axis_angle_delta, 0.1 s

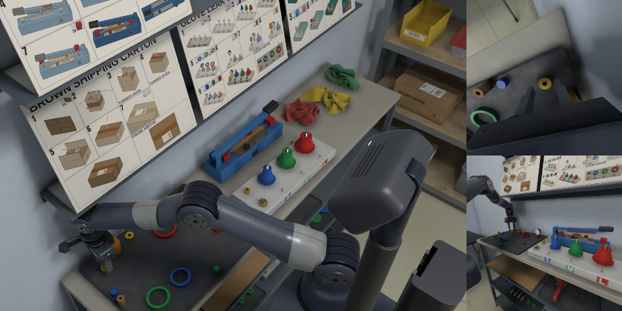R 631 320 882, -1 0 -100, 99 -12 -1, 41. Base. Camera -157 665 2114, 45 -54 -71, -77 -64 0

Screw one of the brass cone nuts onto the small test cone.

position: 0.3 0.1 -0.1; rotation: 0.41 -0.88 0.23 0.3
base: 0.0 0.0 0.0
